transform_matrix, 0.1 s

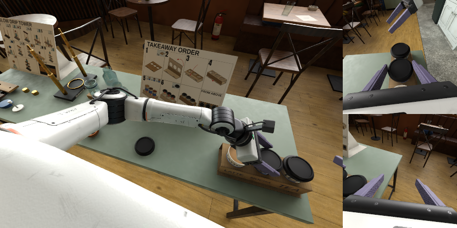R 508 -444 137, 77 26 -58, 32 -95 -1, 110. L 433 -206 107, 15 -77 -62, -98 -19 0, 85. Base. Head 23 52. Camera 139 30 576, 57 24 -78, 39 -92 0
right matrix: 0.549 0.316 0.774 0.508 0.176 -0.949 0.262 -0.444 0.817 -0.008 -0.577 0.137; gripper: 0.110
left matrix: 0.118 -0.981 0.152 0.433 -0.609 -0.192 -0.770 -0.206 0.784 -0.001 -0.620 0.107; gripper: 0.085
base: 0.000 0.000 0.000
head: 0.398 0.902

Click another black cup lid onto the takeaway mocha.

right matrix: 0.550 0.316 0.774 0.509 0.176 -0.949 0.262 -0.445 0.817 -0.008 -0.577 0.137
left matrix: 0.122 -0.981 0.149 0.433 -0.615 -0.193 -0.765 -0.205 0.779 0.001 -0.627 0.095; gripper: 0.073
head: 0.396 0.901
